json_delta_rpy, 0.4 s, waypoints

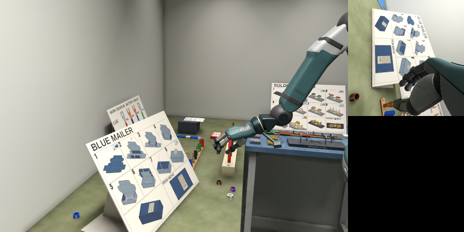R 556 159 952, 56 -17 -81, 66 69 31, 28, tips 15 25 125, 24 68 126, 7 68 126. Base. Camera 303 1157 1339, 40 -88 -25, -91 -41 0

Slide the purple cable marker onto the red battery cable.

{"arm": {"position": {"x": -32.5, "y": 25.4, "z": -26.6}, "rotation": {"roll": 12.6, "pitch": 20.0, "yaw": -8.9}, "thumb": {"thumb_x": 0.1, "thumb_y": -0.2, "thumb_z": 0.0}, "index": {"index_x": 0.0, "index_y": 0.1, "index_z": 0.0}, "middle": {"middle_x": 0.0, "middle_y": 0.1, "middle_z": 0.0}}, "base": {"forward": 0.1, "left": 0.0, "turn_left": 0.0}}
